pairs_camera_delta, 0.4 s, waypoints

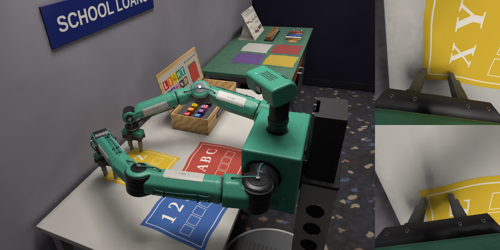R -273 127 1654, 7 85 51, 91 15 -39, 50. L -365 235 1475, 7 86 51, 91 16 -38, 50. Base. Camera 961, -7 -85 -52

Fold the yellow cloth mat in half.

R: position x=+0 y=+7 z=+4 rotation rx=-0.1 ry=+0.0 rz=+0.0 | L: position x=+1 y=+7 z=+4 | base forward=+0 left=+0 turn_left=+0.0
